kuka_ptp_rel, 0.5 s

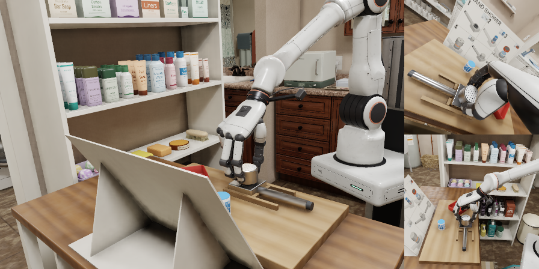R joints 0 -4 127 19 28 -47, 549 50 88, 0 -1 -100, 95 31 0, 50, tips 24 29 177, 34 101 178, 8 100 177, -15 61 80, -31 59 73. Torso joints 432. Base. Camera 982 779 446, -37 -88 -28, -91 41 -6

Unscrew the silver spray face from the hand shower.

PTP_REL {A1 5.31, A2 5.78, A3 -6.55, A4 9.03, A5 18.54, A6 -39.90}
GRIP(35.5)
